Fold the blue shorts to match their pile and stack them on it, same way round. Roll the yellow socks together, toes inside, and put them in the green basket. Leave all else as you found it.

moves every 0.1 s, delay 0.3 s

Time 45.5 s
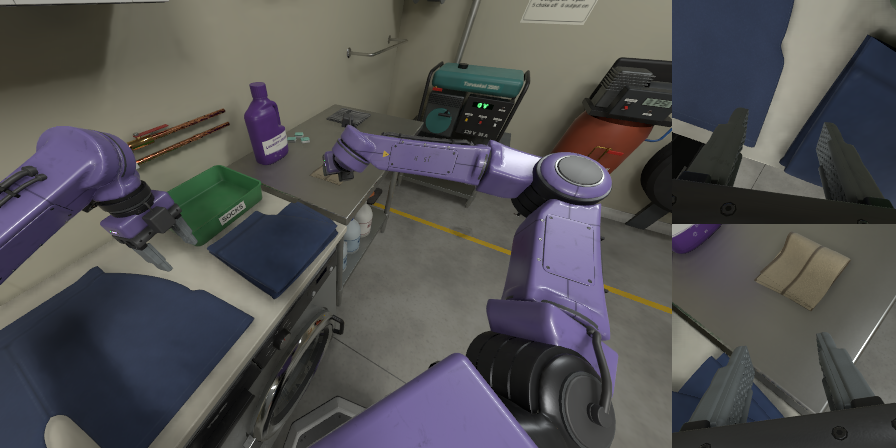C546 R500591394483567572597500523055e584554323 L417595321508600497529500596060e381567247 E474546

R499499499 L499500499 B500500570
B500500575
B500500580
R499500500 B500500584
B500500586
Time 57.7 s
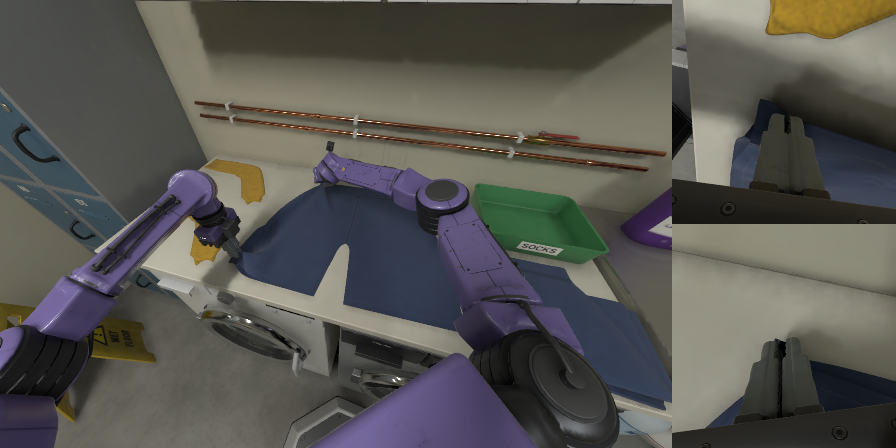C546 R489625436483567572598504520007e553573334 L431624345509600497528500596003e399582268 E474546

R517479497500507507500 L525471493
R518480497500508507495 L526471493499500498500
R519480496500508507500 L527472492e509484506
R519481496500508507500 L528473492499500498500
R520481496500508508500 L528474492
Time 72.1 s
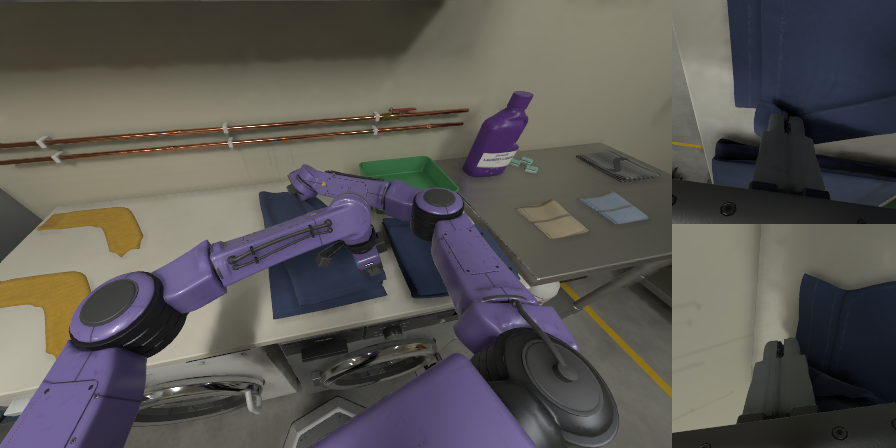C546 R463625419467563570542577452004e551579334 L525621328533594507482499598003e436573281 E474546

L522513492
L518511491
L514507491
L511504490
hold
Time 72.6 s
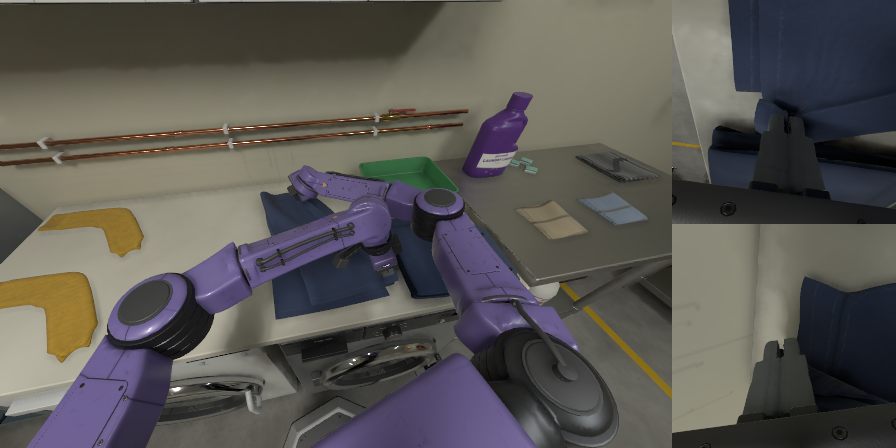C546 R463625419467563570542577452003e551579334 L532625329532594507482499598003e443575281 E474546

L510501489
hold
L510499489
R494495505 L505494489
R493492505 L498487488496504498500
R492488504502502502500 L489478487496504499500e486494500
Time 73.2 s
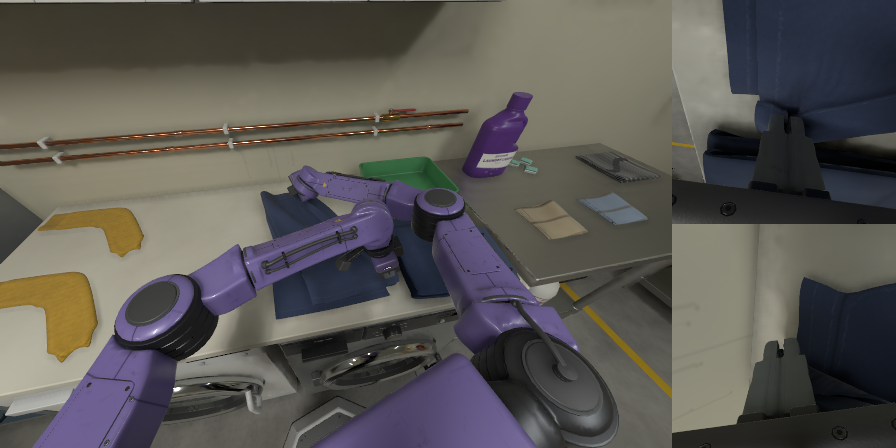C546 R464626419467563570542577452003e551579334 L533627329533594507482499598003e444576281 E474546

R491485504 L482472487495504500500
R491484503 L478468487496504500500
R491484502502501501500 L475466489496504501500
R491485501 L473466489496503501500e479484497
R490484501 L471467491497502502500e477486495
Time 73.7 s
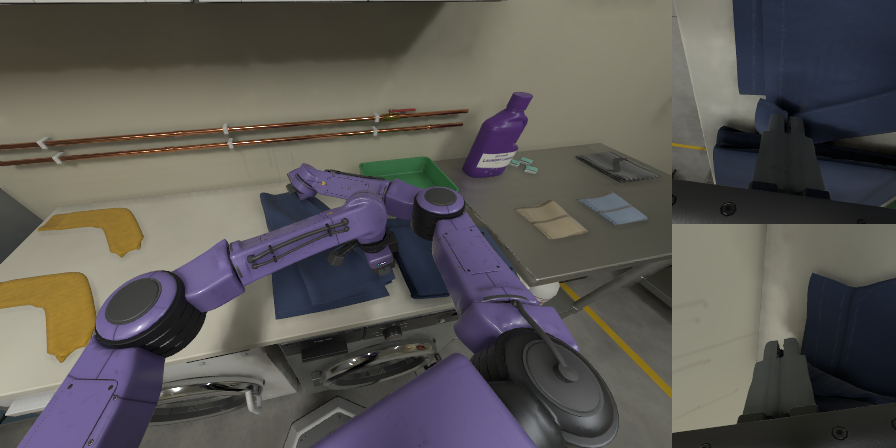C546 R463623419467562571541577452003e550578334 L528620327532595506483500599003e439573281 E474546

R490484500 L469468491
R490484500 L468468492498501502500
R491484499 L468467493498501502500
R491484499 L468467494498501502500
R491484498 L467468494498501502500e479483490
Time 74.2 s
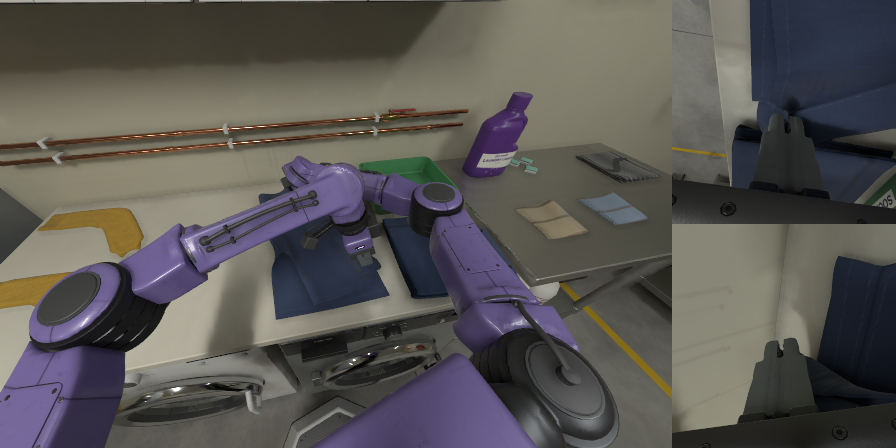C546 R459616418467561572540578452003e548575334 L515606325529596503485502599003e429566280 E474546

R491485497 L466468494498501503500e481484490
R490485497 L465469494499501503500
R489485498 L464470494499500504500
R487486498 L462471494499500504500
R487487498 L462472493499500504500e482484486
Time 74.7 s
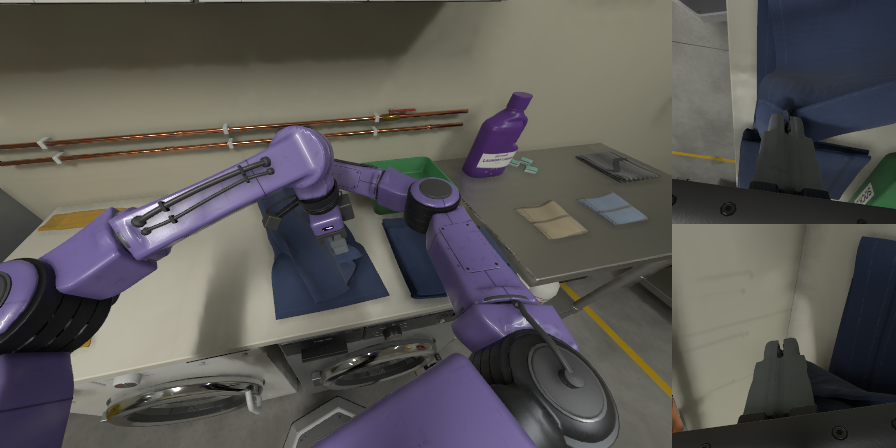C546 R455609417467561572540578453003e545572333 L499591322525597501486503599003e417556275 E474546

R487487498 L461473493499501504500
R487486497 L462474494499500504500
R487486497 L462473494499500504500
R487487497 L462474494499500504500
R486489498 L460478493e483489483
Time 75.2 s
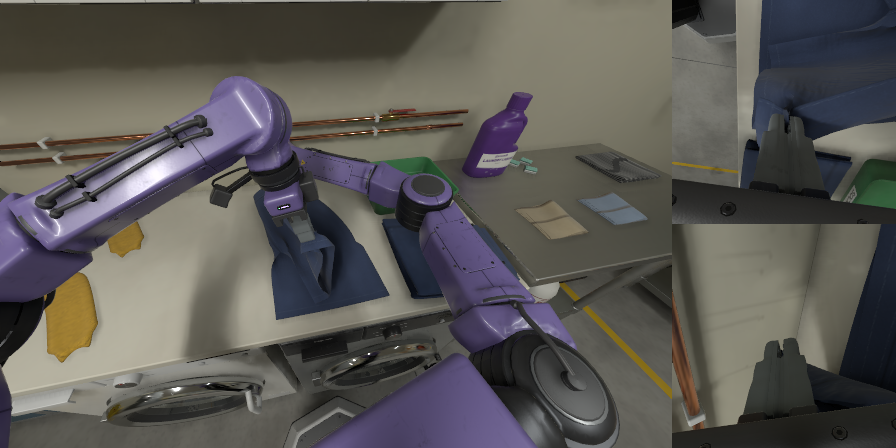C546 R450603416467561572540578453003e539569333 L482578320520598500486503599003e409548268 E474546

R485490497 L458483492499500503500e481493483
R484491497 L456487492499500503500e480495482
R484491497 L457488492499500504500e482493481
R487493498 L463490493499501504500e486494484
R490494498 L473491494
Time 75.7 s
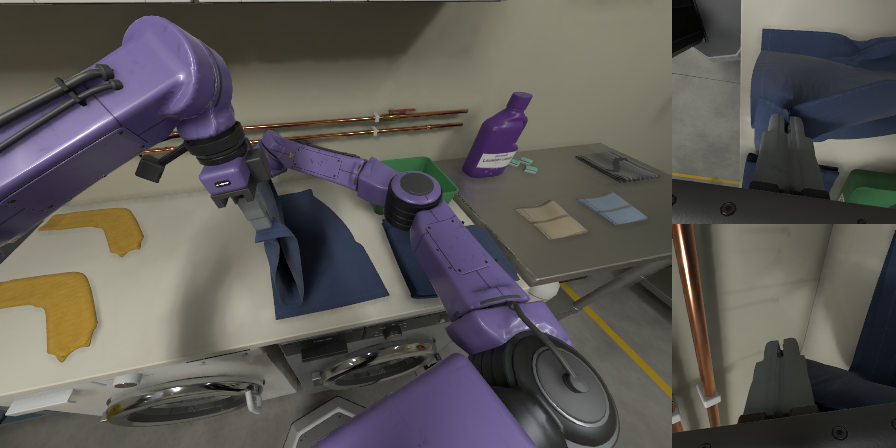C546 R444598415467561572540578453003e532567331 L465568317515599499486503599003e401543260 E474546

R495497499 L484495496
hold
hold
hold
hold
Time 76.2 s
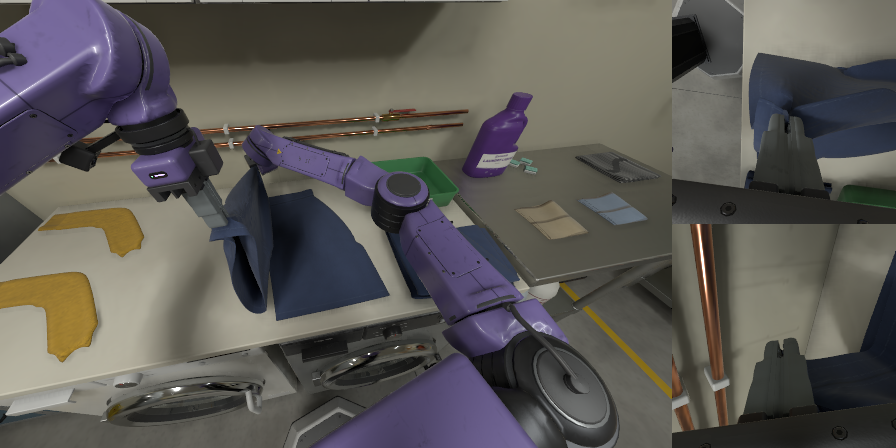C546 R439595414467561572540578453003e528567329 L451564315511599498486503599003e396541255 E474546

hold
hold
hold
R502502500 L506503500500499501500
R505504499 L512508501501499501500
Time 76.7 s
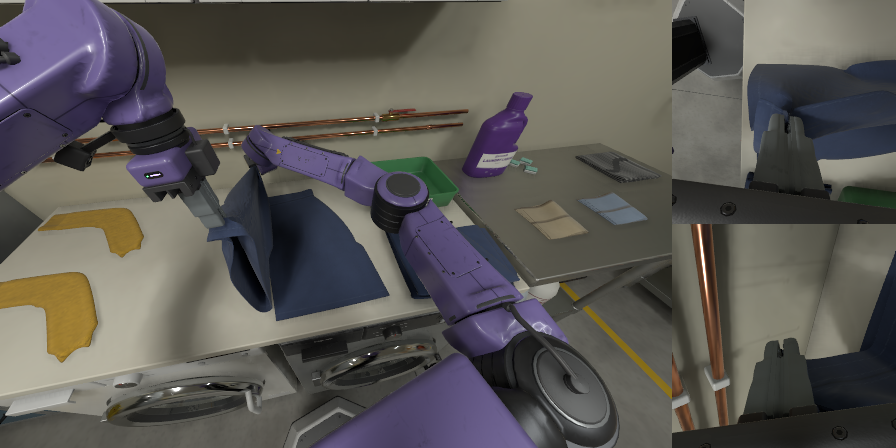C546 R439595414467561572540578453003e528567329 L451564314511599498486503599003e396541255 E474546

R509508498500500499500 L520514501502498502500
R512510498 L526518501503497502500
R511511499 L529521502e507510512
R511510500 L529523503502499499500
R509509501 L528523504
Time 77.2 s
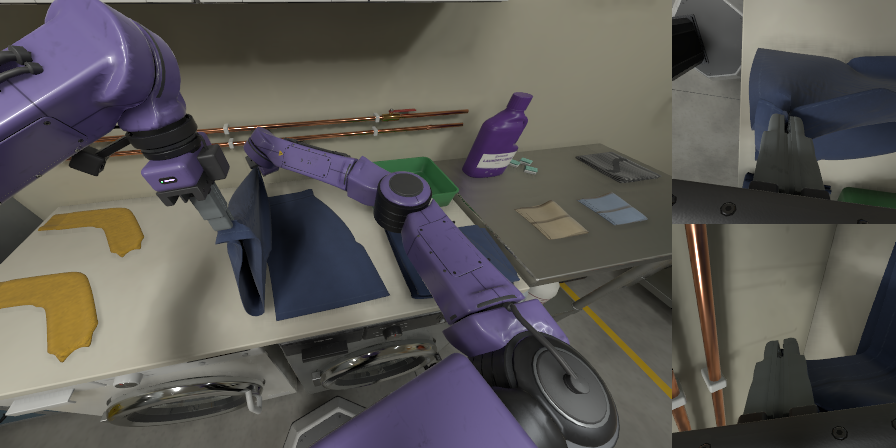C546 R440597414467561572540578453003e530567330 L455567315510600499485502599003e397542256 E474546

R509509502 L528523504500500497500
R509510502 L529523504
R510510502 L529524504500500498500e511515515
R510511501 L528525504501500498500e510517515
R510511502499500500500 L527526504501500497500e509519514
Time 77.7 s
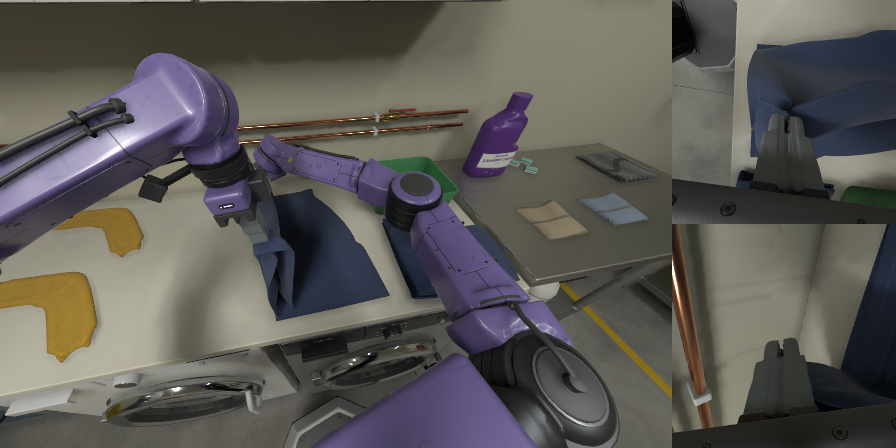C546 R445601414467561572541578453003e535569332 L467577316510599502483500599003e401546262 E474546

R509511502 L526526503501500497500e510517513
R509511502 L525527503e511516512
R510511502 L525527504501500498500e512517512
R510512501 L526527504501500497500
R510512502 L525527504
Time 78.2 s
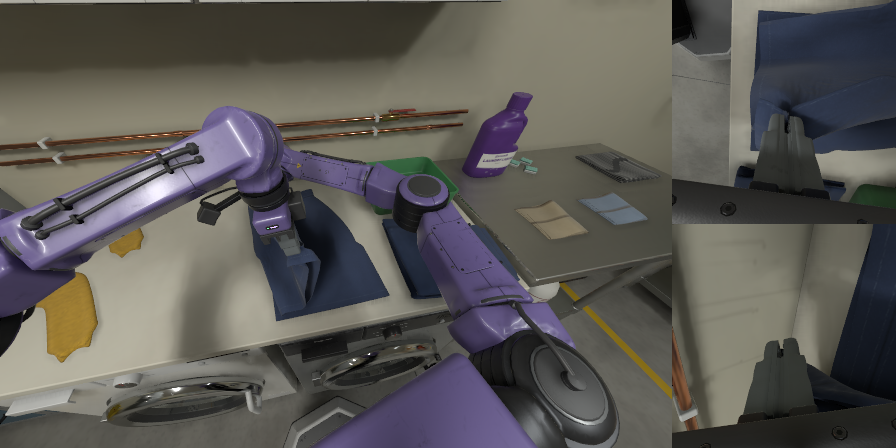C546 R450607415467561572541578452003e540571333 L481589318514599502483500598003e407555270 E474546

R509512502 L525527504500500497500
R509512502 L524527504500500497500
R510512502 L525527504501500497500e514520510
R510513502 L525528503501500497500e513522509
R510513501 L524528503501500497500e513521508
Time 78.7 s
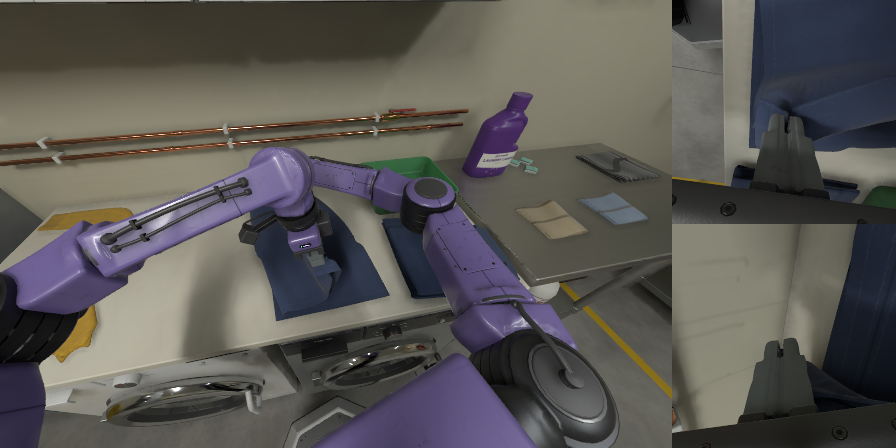C546 R453611415467561572541578452003e544573333 L491600319517599503483500598003e412560274 E474546

R510513502 L523529503501500497500e513521507
R509514502 L522529504501500497500
R509516502 L520531503501500497500
R508518501 L517531503501500497500
R506516501 L513528502500500497500
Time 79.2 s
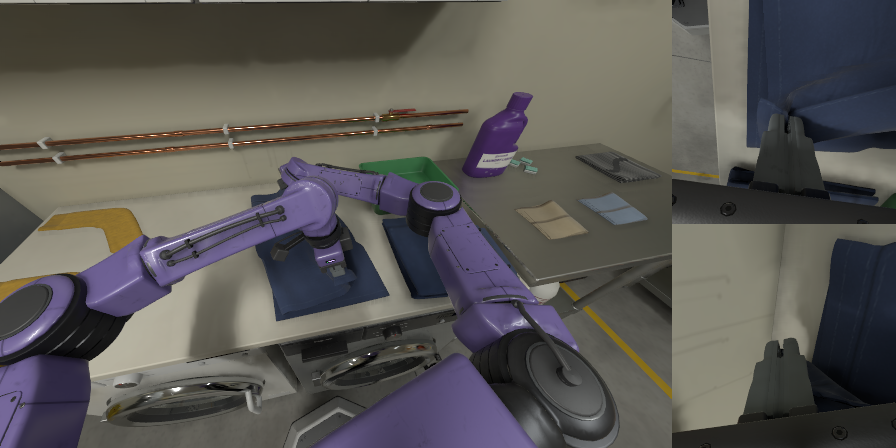C546 R458618416467561572541578452003e548576334 L503615321521598504482500598003e419571278 E474546

R504512501 L510521501500501497500e504516501
R503508501 L505512500e501511500
Le501508500
L500500499500500500500
hold
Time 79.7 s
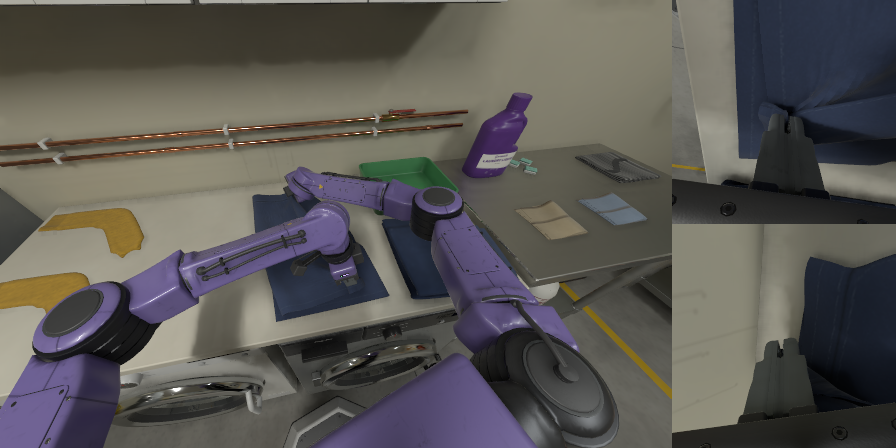C546 R461624417467561572541578452003e550579334 L509626323525597505483500599003e422578279 E474546

hold
hold
hold
R500499500
hold
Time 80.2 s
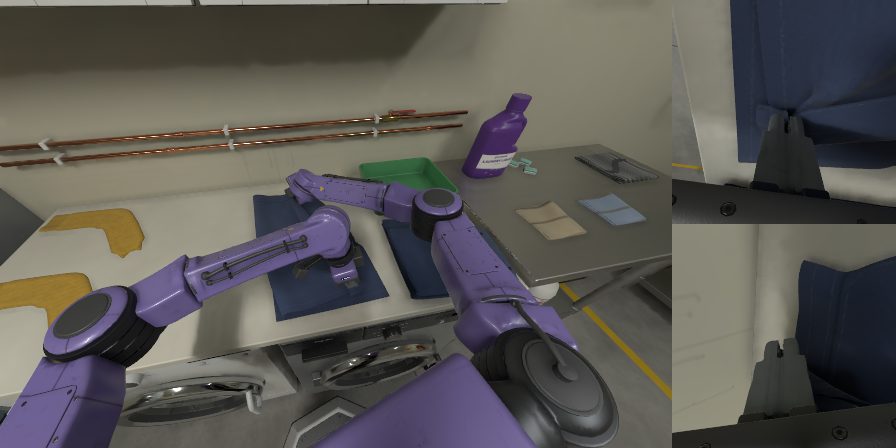C546 R462626417467562572541578452003e550579334 L509628323525597505483499598003e422579279 E474546

R502499500
R506498501
R511497501
R513496501500499500500
R511497500
